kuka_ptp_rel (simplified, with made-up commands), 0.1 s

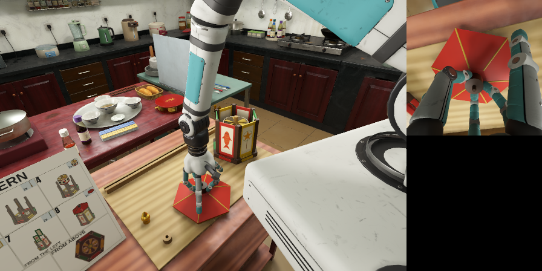R joints -24 55 110 0 19 -21, 455 180 69, -7 -3 -100, 70 71 -7, 28, tips 0 -21 146, 99 -32 141, 13 19 146, -13 19 146, -99 -32 140. Torso joints 863. Base. Camera -47 360 642, 77 -29 -56, -38 -93 -3

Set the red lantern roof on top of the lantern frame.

PTP_REL {A1 0.29, A2 -1.91, A3 0.89, A4 0.08, A5 1.05, A6 0.38}
GRIP(13.7)
SET_index({index_x -1.6, index_y -0.1, index_z 0.6})
